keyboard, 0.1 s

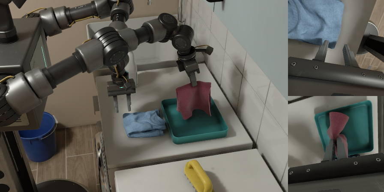R 175 816 1159, 24 97 4, 18 0 -98, 7. L -111 928 1136, 4 98 -21, -98 0 -18, 39. Base. Camera 995, -2 61 80, 100 3 0

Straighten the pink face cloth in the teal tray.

R> x3
